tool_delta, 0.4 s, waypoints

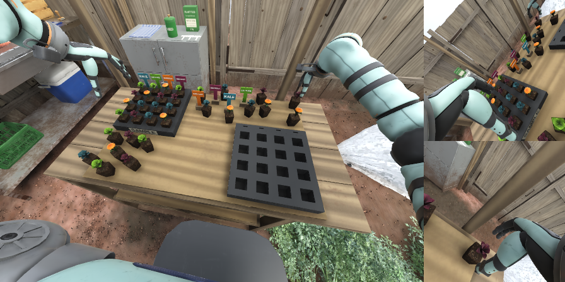R 357 360 505, 0 100 -1, 34 1 94, 64, tips 13 2 105, 18 78 105, 3 78 105. L -277 220 352, 0 100 0, -43 0 -91, 81, tips 13 10 103, 18 -89 104, 3 -90 105. Base. Head 10 46. Camera 467, -2 82 58, 100 3 0

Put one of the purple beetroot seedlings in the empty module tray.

R500502502499500500501t500500500m500500500 L500501500 B500500500 E499500
